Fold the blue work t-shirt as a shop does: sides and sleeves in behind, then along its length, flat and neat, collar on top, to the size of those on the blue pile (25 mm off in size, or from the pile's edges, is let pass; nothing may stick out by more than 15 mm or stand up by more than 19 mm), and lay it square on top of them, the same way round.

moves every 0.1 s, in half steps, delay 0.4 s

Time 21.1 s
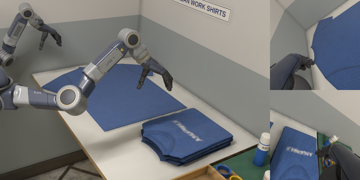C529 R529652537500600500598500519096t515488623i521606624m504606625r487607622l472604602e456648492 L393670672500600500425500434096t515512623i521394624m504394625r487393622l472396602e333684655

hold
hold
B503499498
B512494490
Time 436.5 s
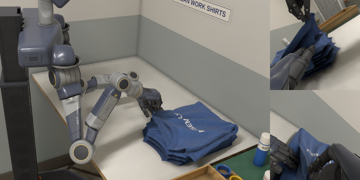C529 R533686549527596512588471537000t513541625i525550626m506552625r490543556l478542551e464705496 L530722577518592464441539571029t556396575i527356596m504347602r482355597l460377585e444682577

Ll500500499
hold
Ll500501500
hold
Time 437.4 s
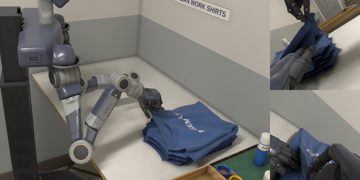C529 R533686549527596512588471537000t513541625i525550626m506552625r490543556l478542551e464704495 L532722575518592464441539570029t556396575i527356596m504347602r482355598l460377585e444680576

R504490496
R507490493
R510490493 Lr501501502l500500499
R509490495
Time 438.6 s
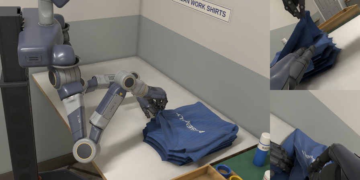C529 R538682545527596512588471537000t513541625i525550626m506552625r490543556l478542551e469700491 L532722575518592464441539570029t556396575i527356596m504347602r483355598l460377585e444680576

R506492495 Lr500503502
R504492496
R503494497 Lr500502503l501500501
hold
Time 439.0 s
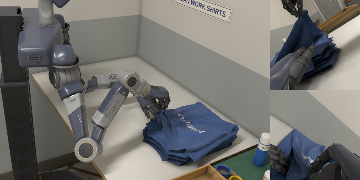C529 R540680543526596512588471537000t513541625i525550626m506552625r490543556l478542551e471698490 L532722575518592465441539571029t556396575i527356596m504347602r483356597l460378585e444680576

Lr500502503
Lr500503504
hold
Ll500500501
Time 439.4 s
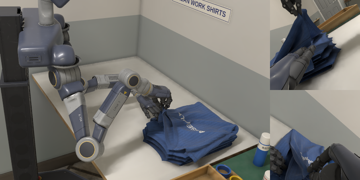C529 R542679542527596512588471537000t513541625i525550626m506552625r490543556l478542551e472697489 L532722575518592465441539571029t556396575i527356596m504347602r483357597l460377585e444680576

Lr499501503
L499496501
L499488501r499500501
L499484501l499500499
L497484503l499499499
L494486505r500499498l500500499
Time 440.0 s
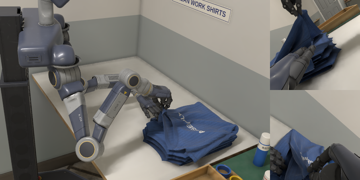C529 R542679542527596512588471537000t513541625i525550626m506552625r490543556l478542551e472697489 L532722575518592464441539570029t556396575i527356596m504347602r483356598l461377585e444680576

L493490510
L490492512
L488494517
L488496517
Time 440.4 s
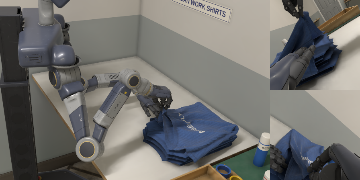C529 R542679542527596512588471537000t513541625i525550626m506552625r490543556l478542551e472697489 L532719576517592465441538571029t556396575i527356596m504347602r482356599l460377585e445680576

L488498517
L488500517e503498500
L488502517
L490502515
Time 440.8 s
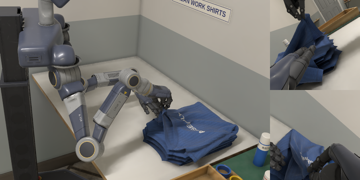C529 R542679542527596512588471537000t513541625i525550626m506552625r490543556l478542551e472697489 L530718578517592465441538571029t556396575i527356596m504347602r482355597l460377585e444680576

L490504512
L493506510
L494510505
L496512504
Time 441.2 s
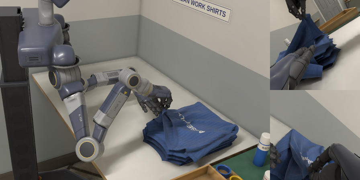C529 R542679542527596512588471537000t513541625i525550626m506552625r490543556l478542551e472697489 L528718581517592465440538571029t556396575i527356596m504347602r482355597l460377585e445680576

L497516503
L497512503
L499504501
L500500497
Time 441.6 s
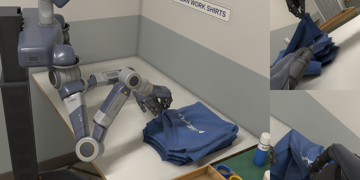C529 R542679542527596512588471537000t513541625i525550626m506552625r490543556l478542551e472697489 L526719583517592465440538571029t556396575i527356596m504347602r482355597l460377585e444681577

L503500494
L503500492
L503500492
L503498492r501500501
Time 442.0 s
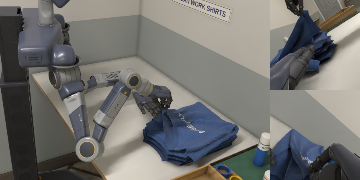C529 R542679542527596512588471537000t513541625i525550626m506552625r490543556l478542551e472697489 L526722583517592465440538571030t556396575i527356596m505347602r482355597l460377585e444682578

L503498492
L505500490
L505500490r500502501
L503498492
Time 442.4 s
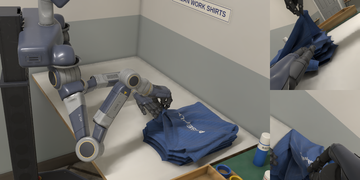C529 R542679542527596512588471537000t513541625i525550626m506552625r490543556l478542551e472697489 L527722582517592465440539571030t556396575i527356596m504347602r482355597l460377585e444682577

L503498494r500501500e504490496
L504500493
L504500493
L503500492
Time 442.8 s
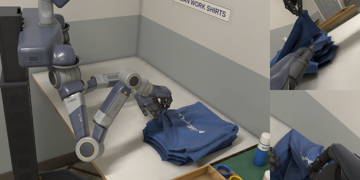C529 R542679542527596512588471537000t513541625i525550626m506552625r490543556l478542551e472697489 L529722580517592465441538571029t556396575i527356596m505347602r483355597l460377585e444682577

L503498492
L502498493r499500501
hold
hold
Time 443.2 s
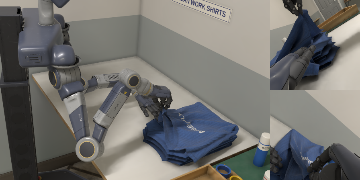C529 R542679542527596512588471537000t513541625i525550626m506552625r490543556l478542551e472697489 L530722578517592465440538571029t556396575i527356596m505347602r483355597l460377585e445681577

L497490503501500499500
L498482504
L497480506501500499500
L495484510
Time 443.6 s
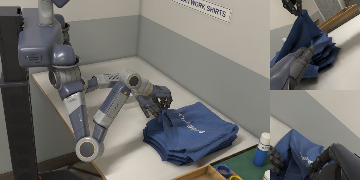C529 R542679542527596512588471537000t513541625i525550626m506552625r490543556l478542551e472697489 L531722577517592465440538571029t556396575i527356596m504347602r482355597l460377585e444680576

L494488514501500499500
L491490522501500499500
L485492528501500499500
L483494532e506500503
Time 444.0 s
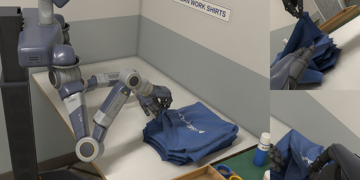C529 R542679542527596512588471537000t513541625i525550626m506552625r490543556l478542551e472697489 L531719577518592466441538571029t556396575i527356596m504347602r482355598l460377585e444680576

L482496536503500500500
L480496538
L482500536
L482502536503500500500
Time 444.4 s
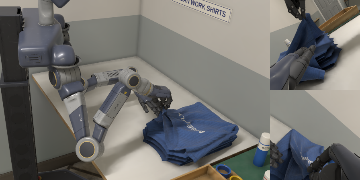C529 R542679542527596512588471537000t513541625i525550626m506552625r490543556l478542551e472697489 L529717581519592467441538571029t556396575i527356596m504347602r482355598l460377585e444680577

L483506538
L483510535503502500500e511506512
L485514533504500502500
L488516528r501500499
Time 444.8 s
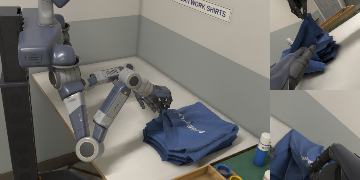C529 R542679542527596512588471537000t513541625i525550626m506552625r490543556l478542551e472697489 L525717589519593468441537572029t556396575i527356596m504347602r482355598l460377585e445682578

L491518520503500500500
L494518511503502500500
L496522507503500503500
L497526506503500503500
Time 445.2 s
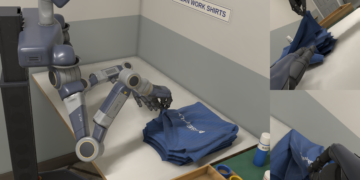C529 R542679542527596512588471537000t513541625i525550626m506552625r490543556l478542551e472697489 L522719597519594470441535573029t556396575i527356596m504347602r482355598l460377585e447684580

L497526506
L497526506501500501500
L497524503
L499520501
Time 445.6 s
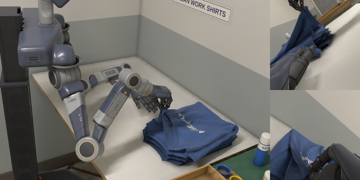C529 R542679542527596512588471537000t513541625i525550626m506552625r490543556l478542551e472697489 L521724600518594472441533574029t556396575i527356596m504347602r483355597l460377585e446686582

L502516496e500500500
L503512492e502496496
L506508489
L506506489
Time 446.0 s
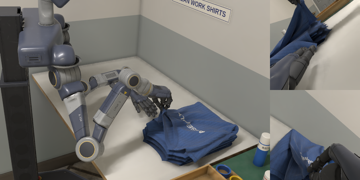C529 R542679542527596512588471537000t513541625i525550626m506552625r490543556l478542551e472697489 L521729600516595473440531574029t556396575i527356596m504347602r483355597l460377585e446688584

L506502489
L507498487
L506496486
L506496486
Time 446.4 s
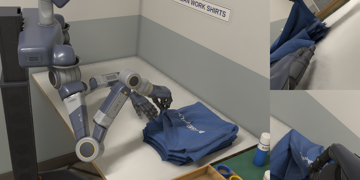C529 R542679542527596512588471537000t513541625i525550626m506552625r490543556l478542551e472697489 L522733599516595473440531574029t556396575i527356596m504347602r483355597l460377585e445688583

L506496486499500499500
L506494489497500497500
L504490493499500496500
L502488496499500496500
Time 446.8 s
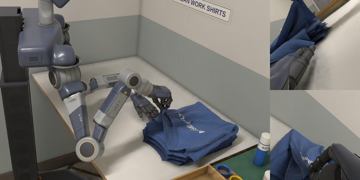C529 R542679542527596512588471537000t513541625i525550626m506552625r490543556l478542551e472697489 L524733596516595473440531574029t556396575i527356596m504347602r483355597l460377585e445688583

L500484497497500497500
L500482500497500497500
L500482500499500496500
L501482499499500496500
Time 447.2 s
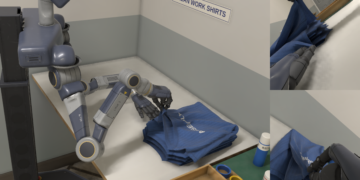C529 R542679542527596512588471537000t513541625i525550626m506552625r490543556l478542551e472697489 L526732593518594472441533574029t556396575i527356596m504347602r483355597l460377585e445687582

L502482496499500496500e503488494
L502484496497500494500
L502486496
L503486497497500497500
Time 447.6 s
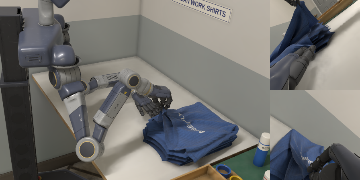C529 R542679542527596512588471537000t513541625i525550626m506552625r490543556l478542551e472697489 L526728593520594471442535573029t556396575i527356596m504347602r483355597l460377585e445687581

L504488493497500497500
L505490490496500496500
L506492489
L506496489496500498500
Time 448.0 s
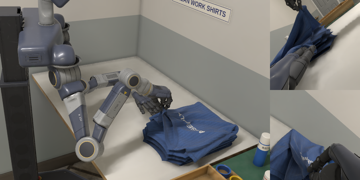C529 R542679542527596512588471537000t513541625i525550626m506552625r490543556l478542551e472697489 L527725591523593470443538573029t556396575i527356596m504347602r483355597l460377585e445685580

L505498487496500498500
L505498487497500497500
L507500487
L507500487499500499500m500499499
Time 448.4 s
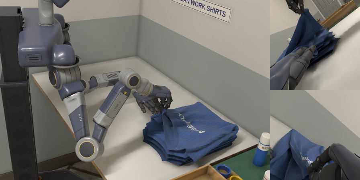C529 R542679542527596512588471537000t513541625i525550626m506552625r490543556l478542551e472697489 L529723589525591468444541572029t556396575i527356596m504347602r483355597l460377585e445684580

L506502486499500499500
L505504487499500499500
L503504494
Lm500501501
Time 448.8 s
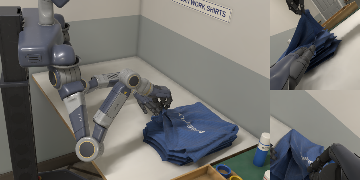C529 R542679542527596512588471537000t513541625i525550626m506552625r490543556l478542551e472697489 L531723586527590466445543571029t556396575i527356596m504347602r483355597l460377585e445684579

L497500500500500500500
Li500501501
hold
L500500500m500501502
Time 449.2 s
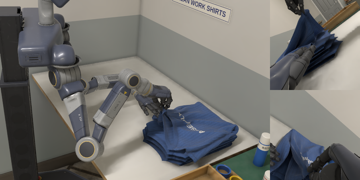C529 R542679542527596512588471537000t513541625i525550626m506552625r490543556l478542551e472697489 L532723584527589465445545571030t556396575i527356596m504346601r483355597l460377585e445684579

L502500496
L504498493m500502502e504492496
L503498492i500501501m500501500e504492496
R499498501 L503500492e503494497
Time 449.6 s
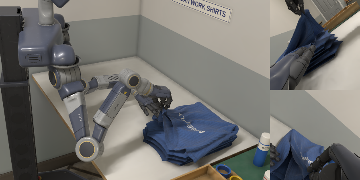C529 R542679542527596512588471537000t513541625i525550626m506552625r490543556l478542551e472697489 L532723584528589465445545570030t556396575i527356596m504346601r483355597l460377585e445684579

L503500492m501501501
L503500492
L503500492
L503500492
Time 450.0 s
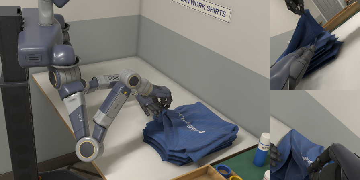C529 R542679542527596512588471537000t513541625i525550626m506552625r490543556l478542551e472697489 L533723582528589464445545570029t556396575i527357597m504347602r483355597l460377585e446683579

L506500492
L506500492m500501501
L503500492r499500501
L502500493i500500501
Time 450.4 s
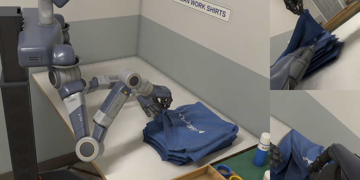C529 R542679542527596512588471537000t513541625i525550626m506552625r490543556l478542551e472697489 L534723580528589464445545570029t556396575i527357597m504347602r483355597l460377585e446682578

hold
hold
hold
hold
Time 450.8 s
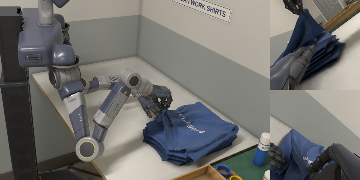C529 R542679542527596512588471537000t513541625i525550626m506552625r490543556l478542551e472697489 L536723579528589464445545570029t556396575i527357597m504347602r482355597l460377585e446682578

hold
Li501501502
Lr500501500
Li501500500
hold
Li500499498r501500500
Li500499498
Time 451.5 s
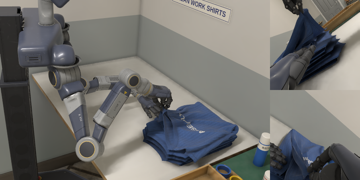C529 R542679542527596512588471537000t513541625i525550626m506552625r490543556l478542551e472697489 L536723578528589464445545570030t556396575i527356597m504347602r482355597l460377585e446682578

L500500497
L503500494r500500501
L503496492
L503490494504500502500
L500484497506500503500i500499497
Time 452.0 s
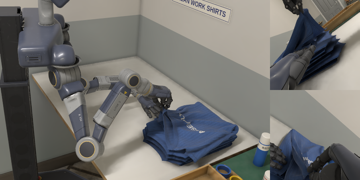C529 R542679542527596512588471537000t513541625i525550626m506552625r490543556l478542551e472697489 L536723578528589464445545570029t556396575i527357597m504347602r483355597l460377585e446682578

L497478500i500499496
L494476505503500503500i500498496
L491476511504500504500i500498497m500499499
L490480515i500500501e504488496
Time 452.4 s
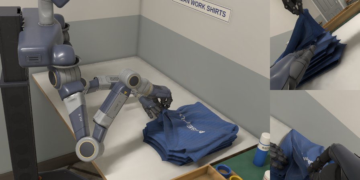C529 R542679542527596512588471537000t513541625i525550626m506552625r490543556l478542551e472697489 L537722577527590465445544571029t556396575i527357598m504347602r483355598l460377585e446681578

L488484517504500502500i500501502
L487488518
L485488519
L487490521
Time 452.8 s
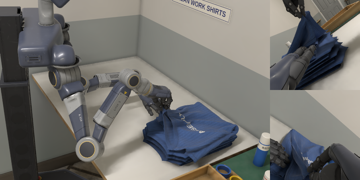C529 R542679542527596512588471537000t513541625i525550626m506552625r490543556l478542551e472697489 L536718578525591468444541572030t556396575i527356595m504347603r483355598l460377585e446679577

L487490521
L487492521501500501500
L485492519
L485494522
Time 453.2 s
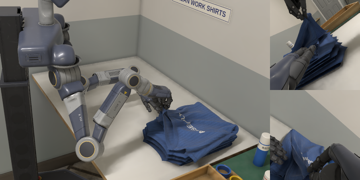C529 R542679542527596512588471537000t513541625i525550626m506552625r490543556l478542551e472697489 L533715582524592470443539573029t556396575i527357597m504347602r483355598l460377585e446679576

L485494522e507498502
L487496521
L487496518
L487498518501500501500
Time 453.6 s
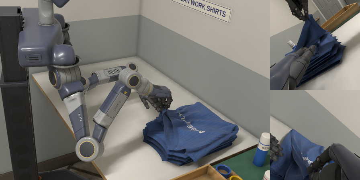C529 R542679542527596512588471537000t513541625i525550626m506552625r490543556l478542551e472697489 L531714586524592470443538573029t556396575i527357597m504347602r483355598l460377585e446679577

L490498515
L491498511
hold
hold
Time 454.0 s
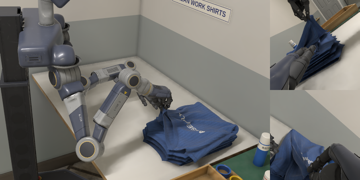C529 R542679542527596512588471537000t513541625i525550626m506552625r490543556l478542551e472697489 L528713590524592470443538573029t556396575i527357597m504347602r483355598l460377585e447680578

hold
R493502504 L494498505
R490504507 L491498511
R488504511 L488500514
